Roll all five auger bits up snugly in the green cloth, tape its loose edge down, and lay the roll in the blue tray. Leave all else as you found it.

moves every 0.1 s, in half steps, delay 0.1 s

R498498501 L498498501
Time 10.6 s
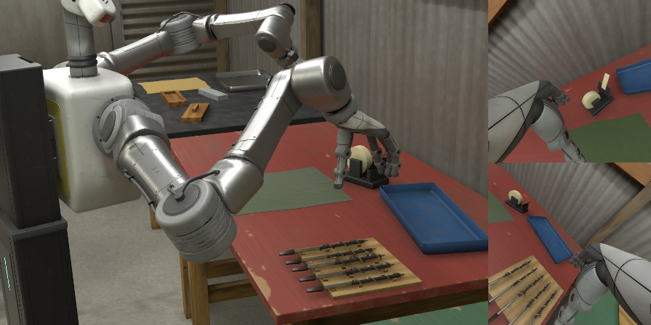C518 R551614576500600500585500553104t509490633i525612635m507613635r489613631e476607507 L539615723500600500415500447104t509510633i525388635m507387635r489387631e449567765

Ri499500500m500498500
Ri497500500m499479498r500489501
Ri494500500m498453484r499455493
Ri493500499m500442458r499437468
Rm501458454r500446443
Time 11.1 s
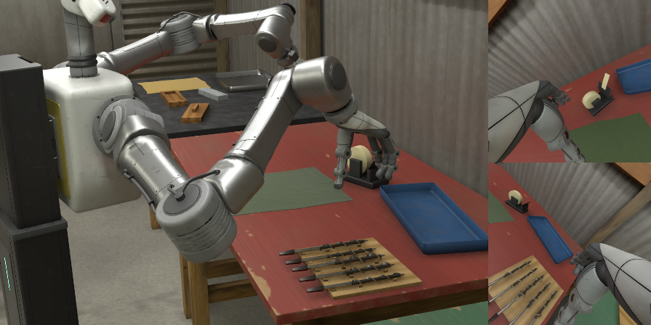C518 R551614576500600500585500553088t509490633i520612635m505577627r488582629e476606507 L539615723500600500415500447104t509510633i525388635m507387635r489387631e449567765

Rm502482467r501475449
Rr501494476
Rm500499493r501499493
Rt500502501i499498501m500500495r501501497
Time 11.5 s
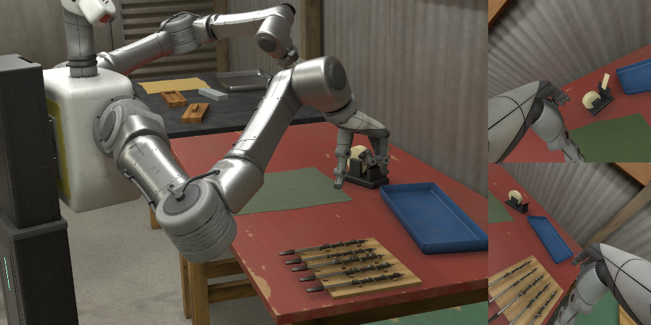C518 R551614576500600500585500553074t509490633i517612634m507547585r489542575e476606507 L539615723500600500415500447104t509510633i525388635m507387635r489387631e449567765

R496500501t501506501i500491502
R496502501t501509501i499487502r500501498
R496504501t502510500i500486500
Rt501507500i500490499
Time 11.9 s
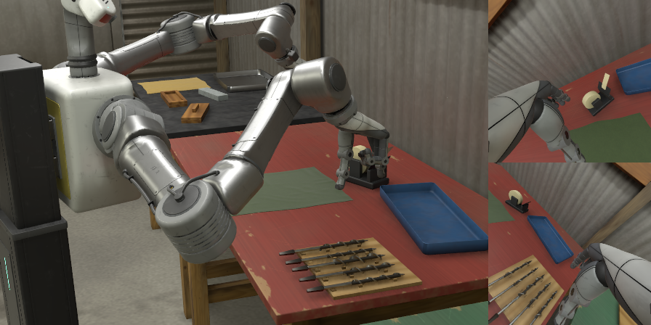C518 R551615576500600500585500553062t510496634i516601636m507547581r489544571e476607507 L539615723500600500415500447104t509510633i525388635m507387635r489387631e449567765

R498498501i500491495
Rt501502498i500491492
Rt501506499i500491490
Rt502509496i501491492
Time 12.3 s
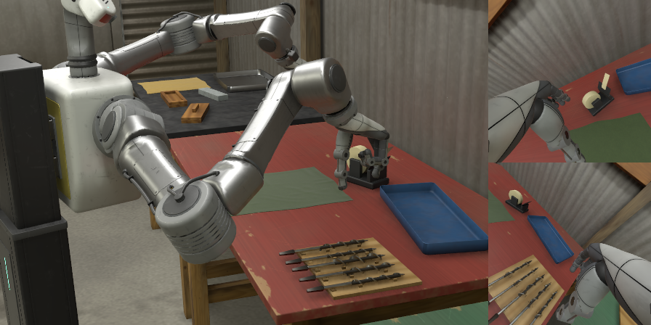C518 R551615576500600500585500553048t511503634i516587629m507547581r489543571e475607507 L539615723500600500415500447104t509510633i525388635m507387635r489387631e449567765

Rt503510493i501491496
R494496500t502510490i500494499
Rt502510492i500496500
R496496501t502510495i500496500
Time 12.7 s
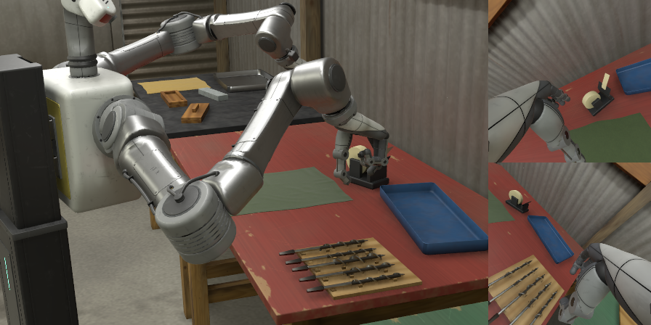C518 R551615576500600500585500553030t514516625i517577624m507547581r489543571e475607507 L539615723500600500415500447104t509510633i525388635m507387635r489387631e449567765

Rt501508498
Rt501504501i500499500
Rt499501501i501493498m500500498r500500499
R496490501t499496500i500499500m500500499r500500501e502490501 L496490499e502494499
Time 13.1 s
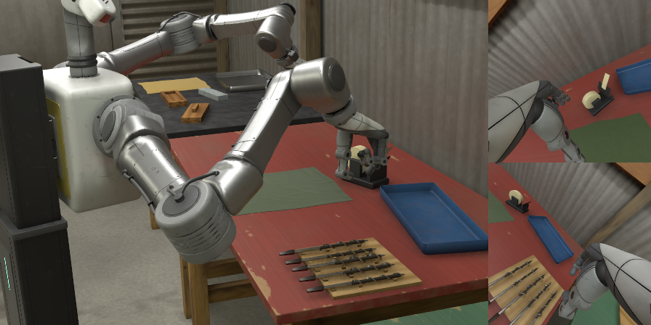C518 R551615576500600500585500553020t515525623i517575624m507547580r489543571e475607507 L539615723500600500415500447104t509510633i525388635m507387635r489387631e449567765

R496478501t500500499i500501500m500500501r500500501e502478501 L496478499e502482499
R496464501t500502499i499502501m500500501e502464501 L496464501e502468499
R498452501t501505500i500501501e504454501 L496454501e502458499
R498442501e506446502 L498442501e503452497
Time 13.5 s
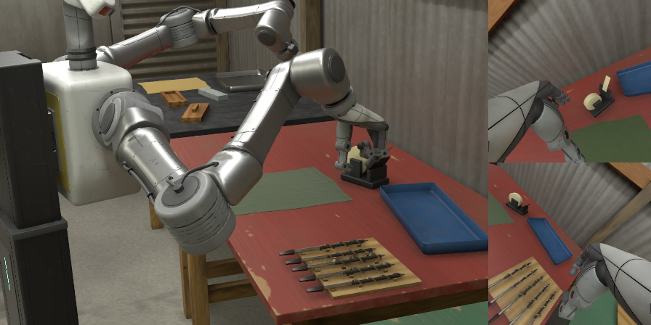C518 R551610576500600500585500553020t515524622i517574624m507547580r489543572e475603507 L539610723500600500415500447104t509510633i525388635m507387635r489387631e449563765

R498442501e506446502 L498442501e503450497
R498446501e504448501 L498446501e503452497
R496452499e502452501 L498454501e502456499
R496452499e500454500 L496454499e502458499
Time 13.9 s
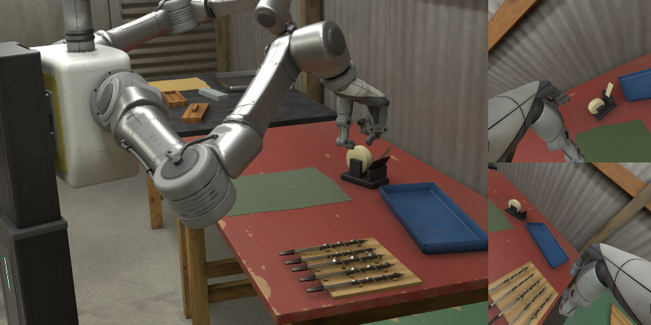C518 R551598576500600500585500553017t516527622i518574624m507547580r489543572e476592507 L539598723500600500415500447104t509510633i525388635m507387635r489387631e449552765

R498452501e502452501 L496454499e502458499
R498450501e502450501 L496452501e503456497
R496454501e502454501 L498454501e503458497
R496456501e502458501 L498458501e503460497
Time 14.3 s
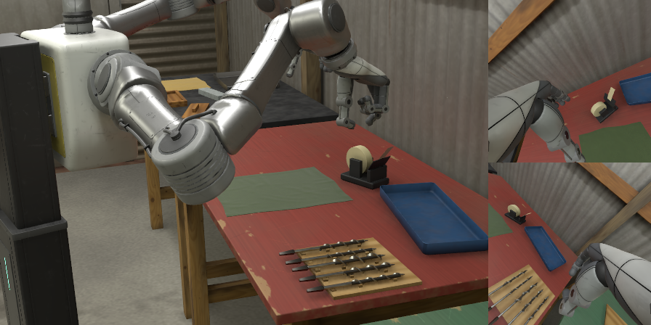C518 R551588576500600500585500553017t516527622i518574624m507547580r489543572e476582507 L539588723500600500415500447104t509510633i525388635m507387635r489387631e449543765

R498462501e500460500 L496464501e502464499
R498472501e498464499 L496472501e504470499
R496486501
hold
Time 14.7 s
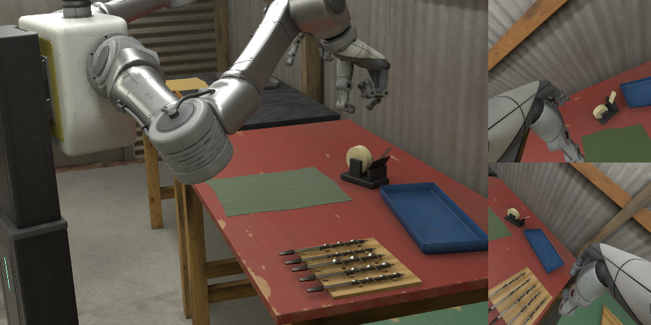C518 R551582576500600500585500553017t516527622i518574624m507547580r489543572e476574507 L539582723500600500415500447104t509510633i525388635m507387635r489387631e449535765

hold
hold
hold
hold
B499507492
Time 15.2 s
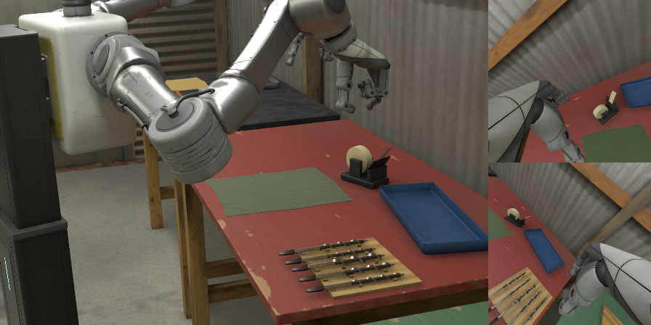C518 R551582576500600500585500553017t516527622i518574624m507547580r489543572e475574507 L539582723500600500415500447104t509510633i525388635m507387635r489387631e449534765

B499521476
Ri500500499 B499537459
B498549446
L491496510 B498556439
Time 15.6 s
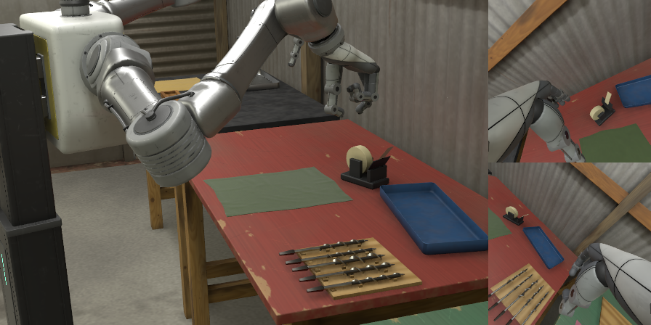C518 R543582572499600500588500547017t516527622i518574624m507547580r489543572e462574508 L541582719500600500412500453104t509510633i525388635m507387635r489387631e452534769

B498556438
B499551443
B499540454
B499526470
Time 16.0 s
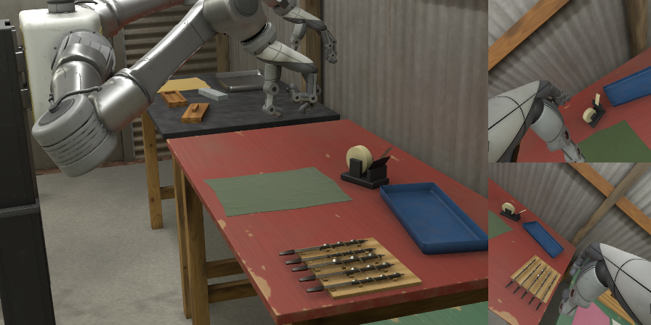C518 R515581568500600500595500531017t516527622i518574623m507547580r489543572e426574518 L539581714500600500405500469104t509510633i525388635m507387635r489387631e463534776

hold
hold
hold
hold
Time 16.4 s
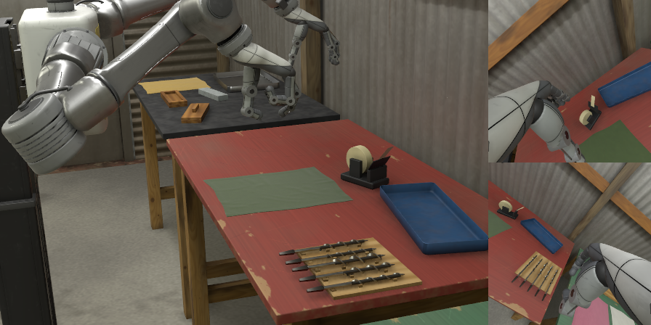C518 R509582567500600500597500526017t516527622i518574623m507547580r489543572e416574522 L540582711500600500403500474104t509510633i525388635m507387635r489387631e466534777

hold
hold
hold
R498498499
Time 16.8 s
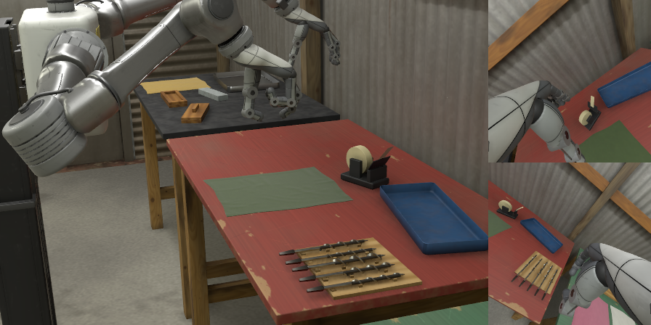C518 R508582566500600500597500526017t516527622i518574623m507547580r489543572e416574522 L540582711500600500403500474104t509510633i525388635m507387635r489387631e466534777

hold
hold
hold
R497498503
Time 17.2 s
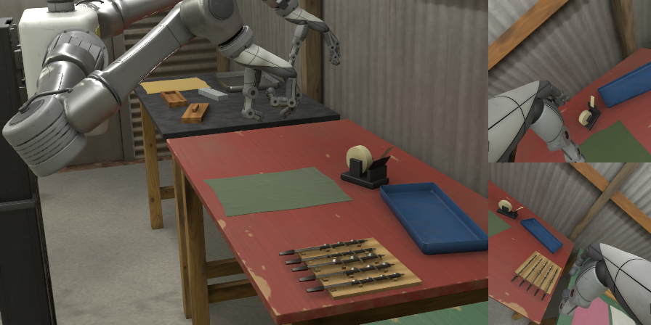C518 R509582566500600500597500526017t516527622i518574623m507547580r489543572e416574522 L540582710500600500403500474104t509510633i525388635m507387635r489387631e466534777

R502506501499496502500
R509518498501490504500e512508501
R516534496500482506500e522520504
R524548497502476509500e529524507
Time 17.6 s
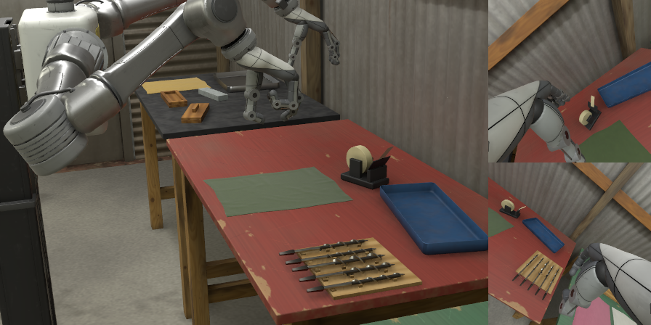C518 R510584566498600500596502529017t516527622i518574623m507547580r489543572e417574522 L540582711500600500403500474104t509510633i525388635m507387635r489387631e466534777

R531562501501468511500e542530512
R536576504503462511500e548530514
R540588512503456509500e553534518
R544596519504450507500e562538523
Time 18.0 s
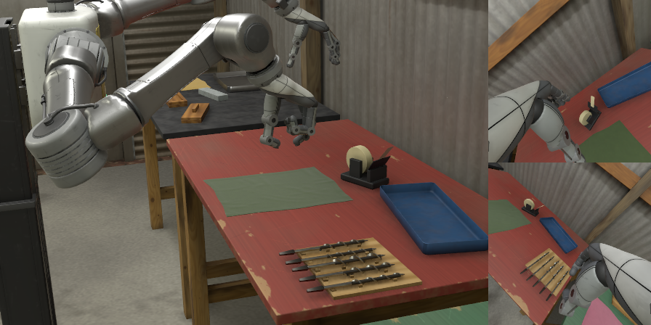C518 R516597566490599500586509550017t516528622i518574623m507547580r489543572e425580524 L540582711500600500403500474104t509510633i525388635m507387635r489387631e466534777

R546602526507444506500e571534527
R548608535507442504500e576534533
R546608543508440500500e579528536
R544604548509440497500e580524540
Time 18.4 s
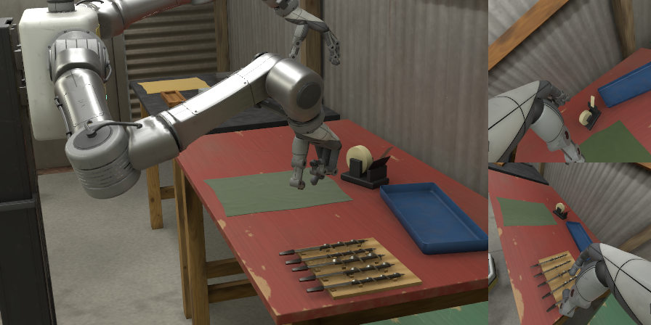C518 R526619571484599499559510580017t516528622i518574623m507547580r489543572e439587530 L540582711500600500403500474104t509510633i525388635m507387635r489387631e466534777

R542596550508442494500e581518543
R540588549507444492500e581510545
R537578544507446490500e576504546
R532568539508452488500e570498544
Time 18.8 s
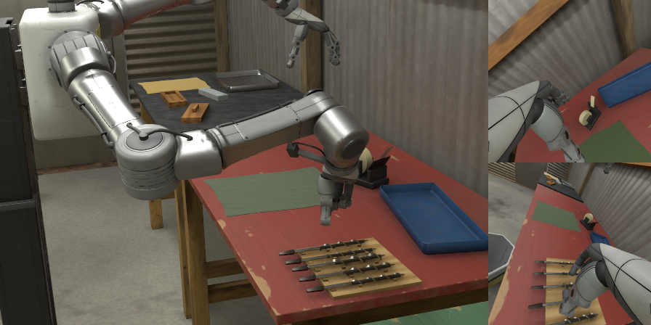C518 R536641581486599499520504598017t516528622i518574623m507547580r489543572e456591538 L540582711500600500403500474104t509510633i525388635m507387635r489387631e466534777

R528556531506458487500e563494542
R525542522504462487500e555494539
R522532517501468488500e548490535
R517522513501476490500e540490528
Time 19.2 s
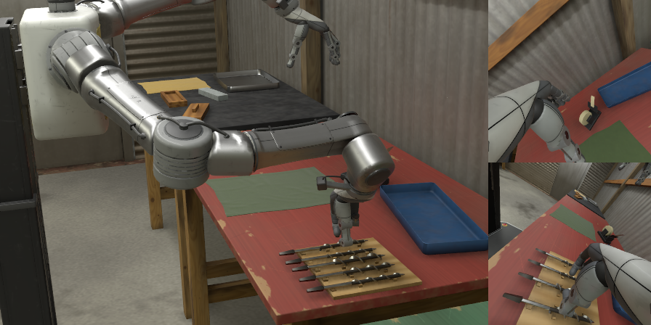C518 R543654587494600500488499599017t516528622i518574623m507547580r489543572e469590546 L540582711500600500403500474104t509510633i525388635m507387635r489387631e466534777

R512512508500484492500e529492521
R507506504499490496500e520500518
Re513500512
R498498501501498498500
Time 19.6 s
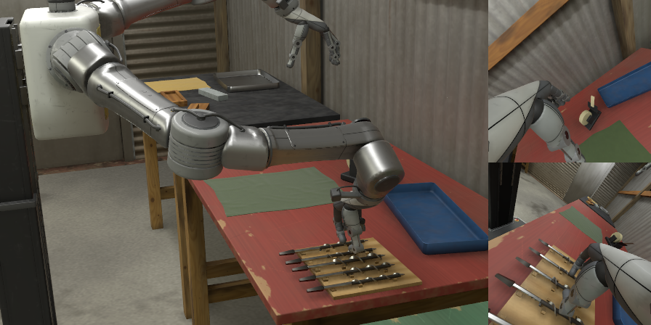C518 R547658589499600500474500597017t516528622i518574623m507547580r489543572e474588550 L540582711500600500403500474104t509510633i525388635m507387635r489387631e466534777

hold
R498498501
hold
R496508505
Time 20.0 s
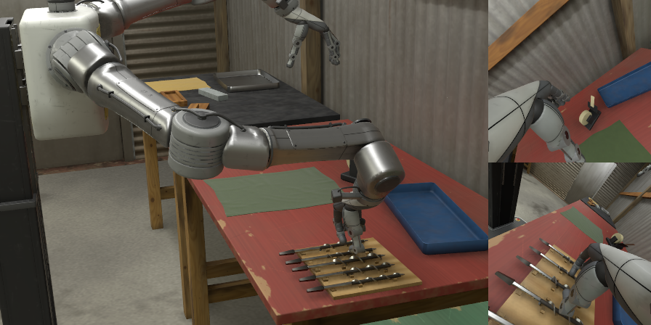C518 R547659589500600500473500596017t516528622i518574623m507547580r489543572e474587550 L540582711500600500403500474104t509510633i525388635m507387635r489387631e466534777

R497522510500498500500
R497532510500496500500
R498534508
R497530503
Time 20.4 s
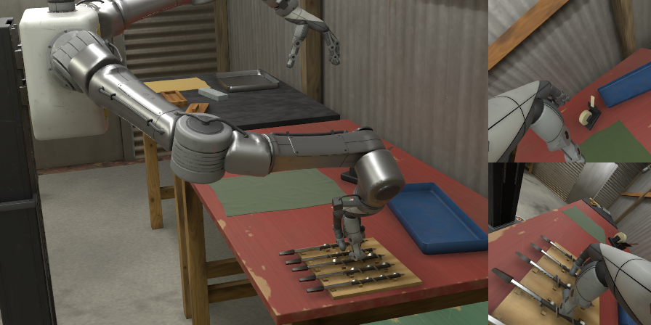C518 R547664590500600501471499596017t516528622i518574623m507547580r489543572e475590552 L540582711500600500403500474104t509510633i525388635m507387635r489387631e466534777

R495524503
R496514501
R496510501
hold
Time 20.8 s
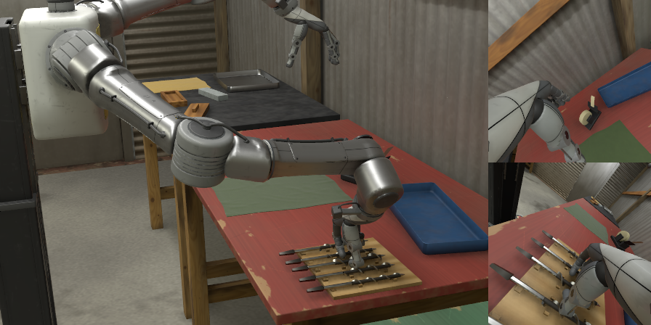C518 R547667591501600500471500596017t516527622i518574623m507547580r489543572e476593554 L540581711500600500403500474104t509510633i525388635m507387635r489387631e466534777

hold
hold
Rt501503500i500498501
Rt501505500i500496500
Rt501505500i500495500
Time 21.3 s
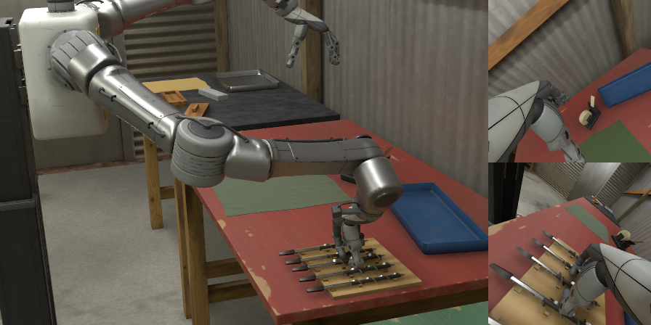C518 R547668591501600499471501596016t516528622i518574624m507547580r489543572e476593554 L540582711500600500403500474104t509510633i525388635m507387635r489387631e466534777

Rt501506500i501494500
Rt501506500i501495500
Rt501506500i501495500
Rt500500499i500495500
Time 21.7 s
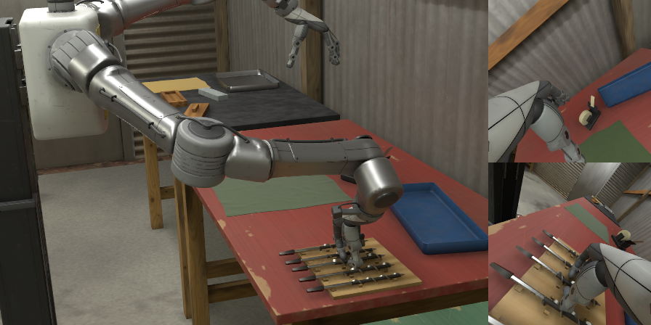C518 R547668591501600499471501596008t517533623i518568624m507547580r489543572e476593554 L540582711500600500403500474104t509510633i525388635m507387635r489387631e466534777

R496506501i500495500
Rt501505499i500497499r500500499
Rt502514496i502491495m500500498r500500497
Rt502522492i503484490m500500496
